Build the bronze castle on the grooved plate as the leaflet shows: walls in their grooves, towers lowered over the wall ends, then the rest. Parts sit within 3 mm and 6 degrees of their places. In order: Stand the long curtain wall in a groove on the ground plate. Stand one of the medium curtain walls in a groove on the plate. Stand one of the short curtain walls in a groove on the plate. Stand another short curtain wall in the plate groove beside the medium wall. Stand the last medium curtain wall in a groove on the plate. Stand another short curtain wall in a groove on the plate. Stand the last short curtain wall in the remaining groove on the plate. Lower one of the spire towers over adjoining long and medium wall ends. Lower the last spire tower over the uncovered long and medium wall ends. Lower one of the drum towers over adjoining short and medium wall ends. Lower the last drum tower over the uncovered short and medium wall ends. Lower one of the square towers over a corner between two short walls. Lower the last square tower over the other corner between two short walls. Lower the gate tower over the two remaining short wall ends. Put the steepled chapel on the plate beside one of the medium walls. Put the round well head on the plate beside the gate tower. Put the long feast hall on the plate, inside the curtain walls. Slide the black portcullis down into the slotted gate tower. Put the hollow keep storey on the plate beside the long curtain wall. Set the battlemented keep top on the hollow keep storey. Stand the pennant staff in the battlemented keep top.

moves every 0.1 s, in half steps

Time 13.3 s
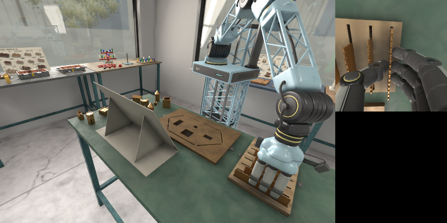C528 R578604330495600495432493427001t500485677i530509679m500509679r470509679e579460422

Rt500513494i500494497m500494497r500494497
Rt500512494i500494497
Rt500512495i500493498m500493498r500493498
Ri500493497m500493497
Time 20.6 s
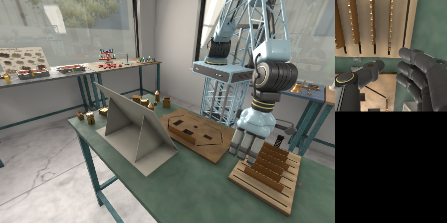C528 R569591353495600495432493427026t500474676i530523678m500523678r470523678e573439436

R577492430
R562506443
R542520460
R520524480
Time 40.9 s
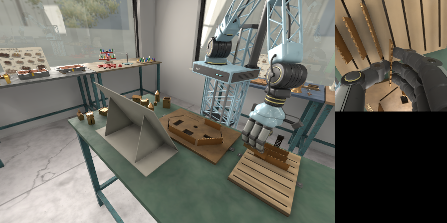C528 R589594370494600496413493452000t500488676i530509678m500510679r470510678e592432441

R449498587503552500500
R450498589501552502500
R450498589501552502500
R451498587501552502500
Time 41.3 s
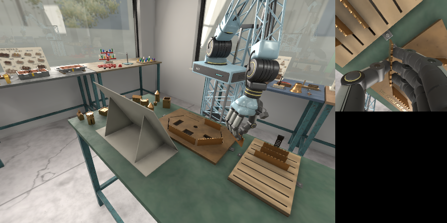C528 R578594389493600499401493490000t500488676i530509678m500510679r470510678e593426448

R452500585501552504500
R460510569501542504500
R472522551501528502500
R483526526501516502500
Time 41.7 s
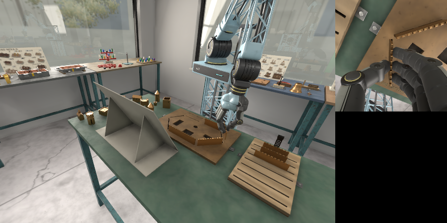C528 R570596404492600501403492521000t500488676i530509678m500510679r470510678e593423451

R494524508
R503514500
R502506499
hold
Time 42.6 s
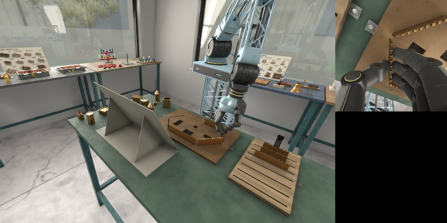C528 R569601405491600502403491523000t500488676i530509678m500510679r470510678e593426448

R501508502
R501508502
R500508500
R498508501
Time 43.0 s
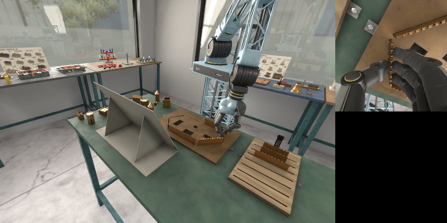C528 R569603405491600502403491523000t500488676i530509678m500510679r470510678e593427446

R498510501
hold
R500502500
hold
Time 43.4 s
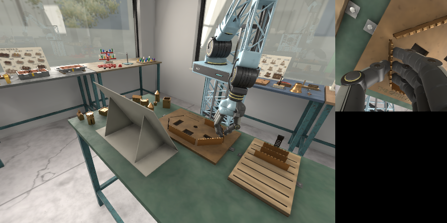C528 R569604405491600502403491523000t500488676i530509678m500510679r470510678e593428445

hold
Rt500510496i500495498m500494497r500496498
R500498500t500503498i500498499m500498499r500499499
R500496500t500499500i500501500m500501500r500501500
R500492500
R500476500t500499500i500501500m500501500r500501500
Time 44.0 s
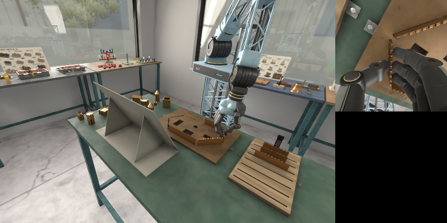C528 R569603405491600502403491523002t500486676i530511678m500511679r470511678e593428446

R505462496500496500500i500501500m500501500r500501500
R525462473502480499500t500497500i500503500m500503500r500503500e504482520
R543472446502464499500t500494500i500507500m500508500r500507500e504494507
R554482432502452499500t500490500i500510500m500510499r500510500
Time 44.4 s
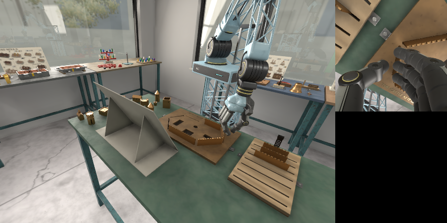C528 R574596399491600501401491509007t500484676i530513678m500514679r470514678e594424450

R562488428500448497500t500491500i500510500m500510499r500509500
R562488428500448497500
R560488426500448497500
R562488428500448497500
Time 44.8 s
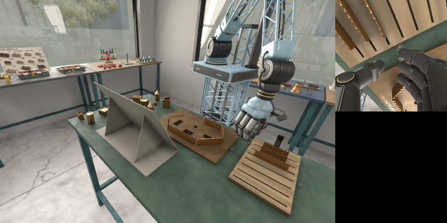C528 R587593383493600499405493470024t500475676i530523678m500523678r470523678e595427447

R560488429499450498500
R560486429499450498500
R559490430499450498500
R545506445499460498500
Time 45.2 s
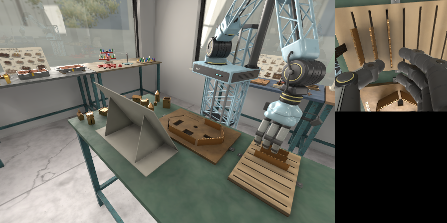C528 R600591368494600497423493436025t500475676i530523678m500524678r470523678e595432442

R531520462499474498500
R515524481497488500500
R506520495
R500512503499500498500
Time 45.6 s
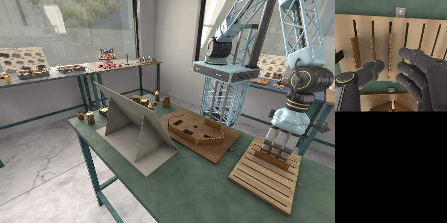C528 R605595362495600495431493428025t500475676i530523678m500524678r470523678e596437438

R498506501
hold
hold
hold
R498498501
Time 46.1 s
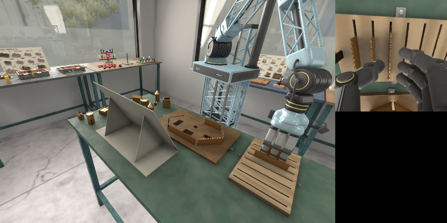C528 R605596362495600495431493428025t500475676i530523678m500524678r470523678e596437438

R498500501t500502500i500498500m500499500r500499500
R500512500t500506500i500494500m500496500r500495500
R500526500
R500532500t500506500i500494500m500496500
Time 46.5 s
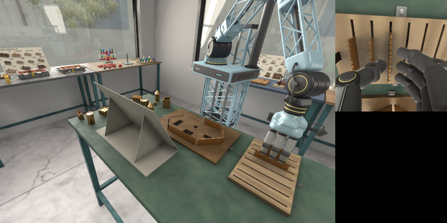C528 R604599362495600495431493428019t500478676i530519678m500521678r470520678e596439436

R498530501t500506500i500494500m500495500r500495500
R498522501t500506500i500494500r500495500
R500514500t500506500i500494500m500495500
Rt500506500i500494500m500495500r500495500
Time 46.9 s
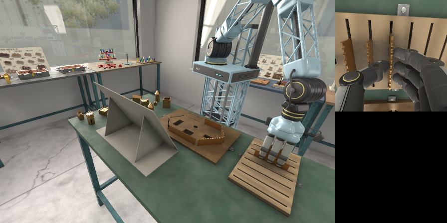C528 R604604362495600495431493428007t500485676i530512679m500516678r470514678e596442434

Rt500506500i500494500m500495500r500495500
Rt500501499i500499499m500495500r500495500
Rt500500499i500499499m500495500r500495500
Rm500495500r500500499
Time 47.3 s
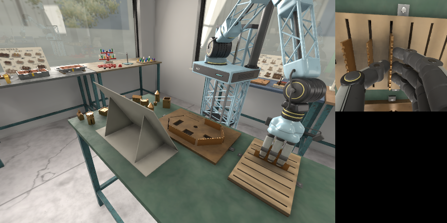C528 R604604362495600495431493428002t500486676i530511678m500511678r470510679e596442434

Rt500504498i500497499m500500499r500499499
Rt500510497i500495499m500499499r500497499
Rt500514494i500493497m500497497r500494498
Rt500514494i500492497m500495498r500493498
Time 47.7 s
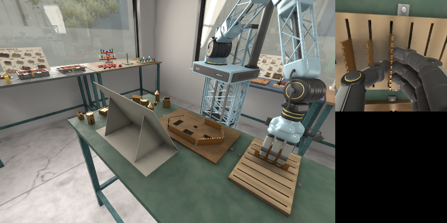C528 R604604362495600495431493428000t500488676i530510678m500511678r470511678e596442434

Rr500493497
Rm500494498
hold
R498496501
R498480501
R497460503
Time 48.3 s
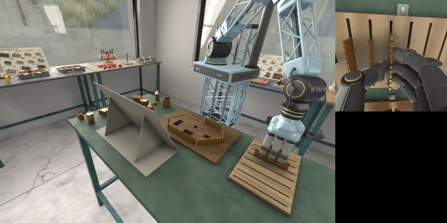C528 R604602362495600495431493428000t500488676i530510678m500510678r470510678e596441434

R486438512500502500500
R469430522500508500500
R443448539500514500500
R424476553500518500500
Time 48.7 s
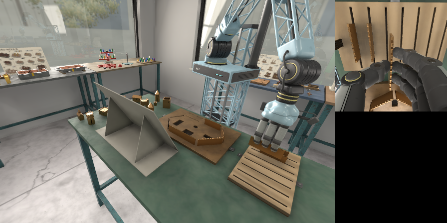C528 R595590369495600495426493433000t500488676i530510678m500510678r470510678e592431443

R414492559502520499500
R411496562502522499500
R413494562501522502500
R413494562501520502500
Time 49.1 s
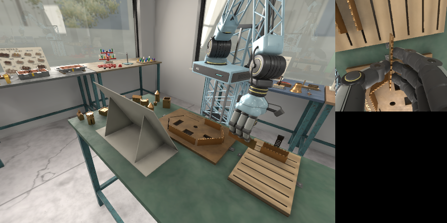C528 R579589380494600496417493444000t500488676i530510678m500510678r470510678e584425449

R412494560501520502500
R411496562500522500500
R415496561500522500500
R415496561501522502500
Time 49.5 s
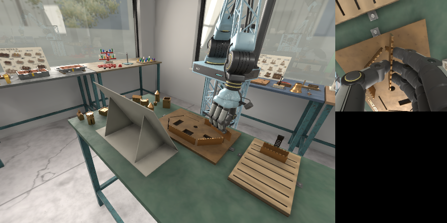C528 R557589395494600497409493460000t500488676i530510678m500510678r470510678e576420454

R412494560501522502500
R412494560501520502500
R413496562501520502500
R415496561501522502500
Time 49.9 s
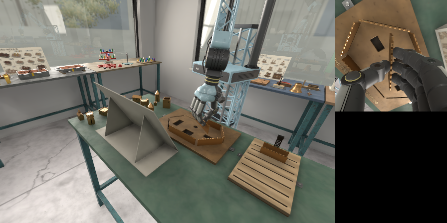C528 R541588407493600498404492473000t500488676i530510678m500510678r470510678e567418460

R413496562501522502500
R412494560501522502500
R412494560501520502500
R412496560498520501500
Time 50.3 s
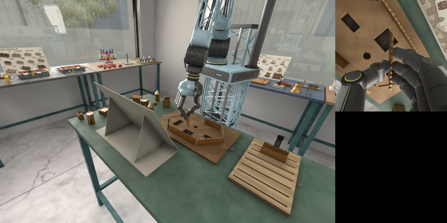C528 R519587421492600500401492490000t500488676i530510678m500510678r470510678e558416465

R412496560498522501500e447496530
R416498559501522502500
R431512549501518502500
R449530536501512502500
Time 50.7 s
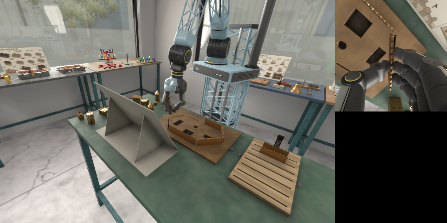C528 R503589433492600501400491505000t500488676i530510678m500510678r470510678e547416470

R470546521500506503500
R488554508
R498544501
R500526500500500500500t500512495i500491496m500495498
